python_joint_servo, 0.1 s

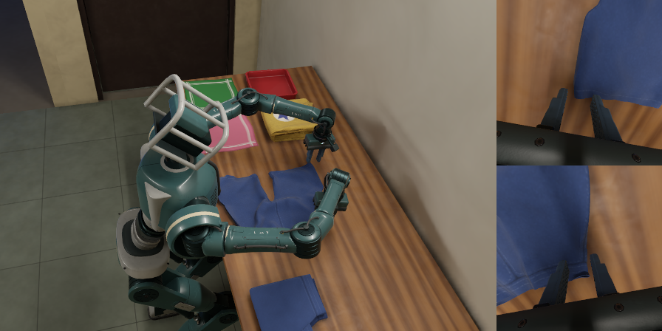R joints 98 23 -100 76 -77 87 -27, 524 -108 53, -8 1 -100, 98 -20 -8, 31. L joints 97 21 -101 54 -77 92 -57, 591 182 63, -9 1 -100, -100 -2 9, 34. Torso joints 254. Base. Camera -76 -1051 1384, 21 67 -71, 97 -26 5
right.servo_j([1.706, 0.402, -1.751, 1.326, -1.349, 1.524, -0.466])
right.gripper.move(0.031)
left.servo_j([1.693, 0.366, -1.761, 0.934, -1.348, 1.604, -0.999])
left.gripper.move(0.034)
torso.move(0.254)
base.move(0.000, 0.000, 0.000)

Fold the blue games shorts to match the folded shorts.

right.servo_j([1.703, 0.403, -1.750, 1.332, -1.350, 1.521, -0.470])
left.servo_j([1.684, 0.362, -1.763, 0.924, -1.355, 1.593, -1.029])
